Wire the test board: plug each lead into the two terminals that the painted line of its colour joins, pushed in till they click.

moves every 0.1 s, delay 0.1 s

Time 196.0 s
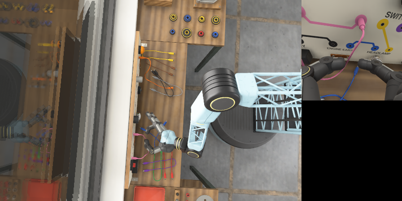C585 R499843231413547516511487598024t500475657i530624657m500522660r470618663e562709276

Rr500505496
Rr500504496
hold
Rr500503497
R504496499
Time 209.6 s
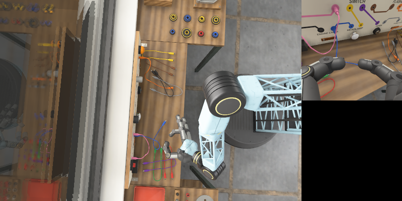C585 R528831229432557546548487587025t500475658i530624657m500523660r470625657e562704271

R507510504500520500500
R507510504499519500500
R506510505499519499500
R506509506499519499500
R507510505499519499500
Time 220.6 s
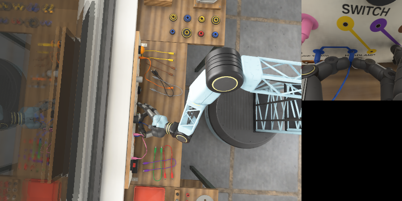C585 R491845250419556517515493599004t500484659i530594677m500510662r470594676e563705291

R500502502502497515500t500521485m500468475
R500502502502496515500
R500502502502496515500
R499502503501497515500
R499502503501498514500
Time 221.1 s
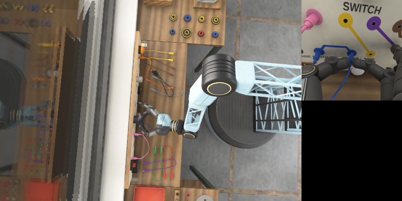C585 R491846251406533512511493599004t500484659i530594676m500510662r470594676e563718289

R498501503501498515500
R498501502502498515500
R498502502502499515500
R498501502501501514500
R497501501501501512500
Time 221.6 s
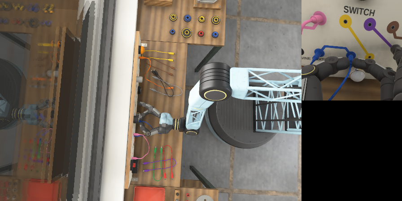C585 R491846251401508509509493599003t500484659i530594676m500511662r470594676e564733285

R497500501501501508500
hold
R497499502500501502500
hold
hold
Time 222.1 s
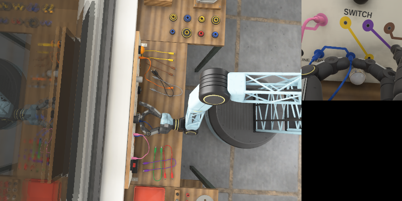C585 R491846251401496510510494599003t500484659i530594676m500511662r470594676e565740282

R495499502
R493499502
R490498503
R488498503
R488498503
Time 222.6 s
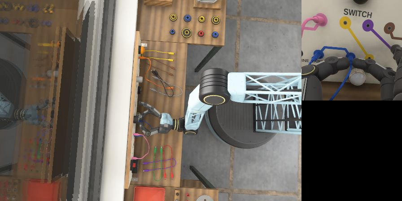C585 R490846251401496510510494599004t500484659i530594676m500511662r470594676e565741282

hold
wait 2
R496499501t500520487i500501499m500469477r500502500
R499500500499500501500t500513491i500511495m500479485r500511495
R500500500t500503496i500520489m500496494r500520489
R501500500t500503499i500519489m500500498r500522486
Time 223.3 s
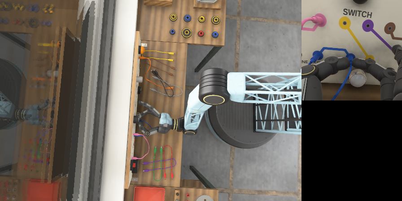C585 R490846252401495510510495599004t500484659i530600674m500511662r470600674e565741283

R506499500500500497500t500499499i500517488m500505499r500521485
R511497500499500494500t500495499i500514489m500509499
R511495500499501489500t500490499m500512499
R508495499499501485500t500492500m500509500
R507495499498501483500m500504501
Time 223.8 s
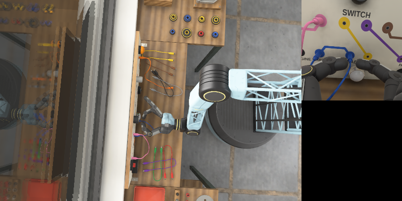C585 R494845251401506511510494599019t500478657i530623658m500520659r470624657e564735285

R507495499498501482500
R507495499498501482500
R508495499498501482500
R508495499498501481500
R507495500498501482500
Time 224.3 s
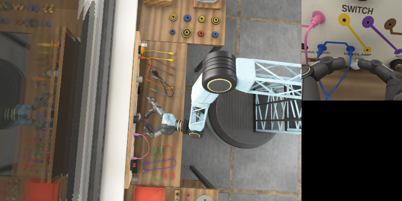C585 R498844251408537512511494599024t500475658i530624657m500522660r470624657e563716291

R506496499498500485500
R504497500499500489500
R502498500499500493500
hold
hold
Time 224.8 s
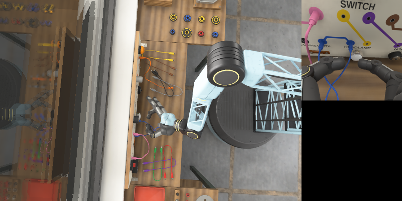C585 R500843251418556511510495599024t500475658i530624657m500522660r470624657e564702295

hold
R512492498
R525483496
R535476496
R539473499
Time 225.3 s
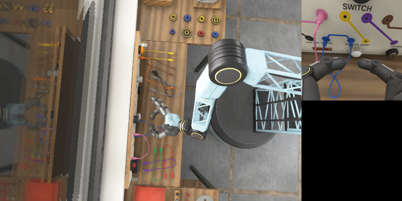C585 R507838250418556511510495599024t500475658i530624657m500522660r470624657e564699296

R541475509500500498500
R539478520499500496500
R537482529498500495500
R536484533498499494500
R535485535498499494500
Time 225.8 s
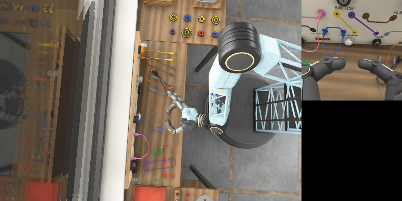C585 R528827258421561510509496599024t500475658i530624657m500522660r470624657e569685304

R535485536498499494500
R535485536498499494500
R535484535499499494500
R536485534499499494500
R534486533498499494500
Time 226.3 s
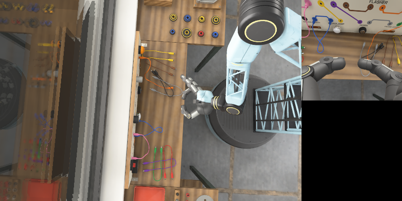C585 R547819277428569506507498600024t500475658i530624657m500522660r470624657e579670321

R528488528498499495500
R520491521499499496500
R510495511
hold
R500500500
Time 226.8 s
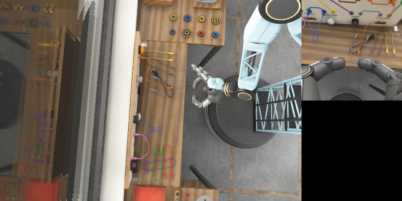C585 R558814288433574504505500600024t500475658i530624657m500522660r470624657e590659332

hold
R500500501500499500500
R497503506500495500500
R495506511500490500500
R494509515500485499500
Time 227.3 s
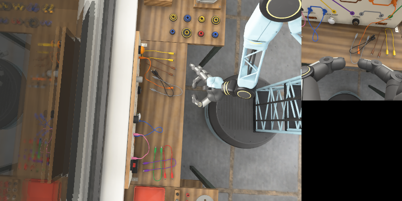C585 R557815289432574501500499600024t500475658i530624657m500522660r470624657e591658333

R494510518501482499500
R493510518501481500500
R493510519500481500500
R494510519500481500500
R495509519500480500500
